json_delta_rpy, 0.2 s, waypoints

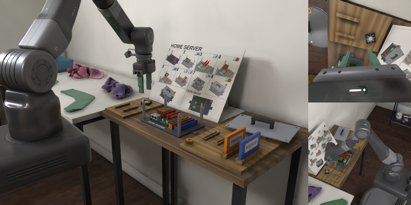R 562 167 103, 0 0 -100, 92 40 0, 51. Base. Camera -114 -820 446, 56 76 -32, 80 -60 -2

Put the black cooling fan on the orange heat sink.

{"arm": {"position": {"x": 29.8, "y": 40.1, "z": -35.0}, "rotation": {"roll": 0.3, "pitch": 0.1, "yaw": 7.0}}, "base": {"forward": 0.1, "left": -0.4, "turn_left": 0.0}}
